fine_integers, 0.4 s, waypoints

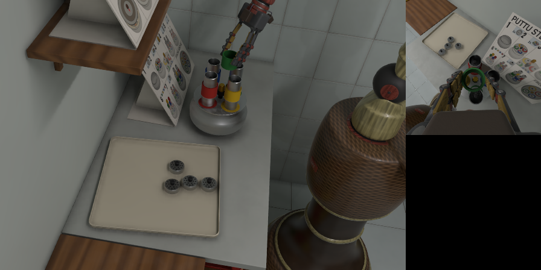R 513 -238 308, 43 24 -87, 49 -87 0, 56. Camera 883 1023 1168, -17 -70 -69, -98 15 9
51294,-23767,30827,-28267,-7350,-7423,5605

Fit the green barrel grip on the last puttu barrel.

47823,-26691,30027,-28294,-7391,-7269,4723
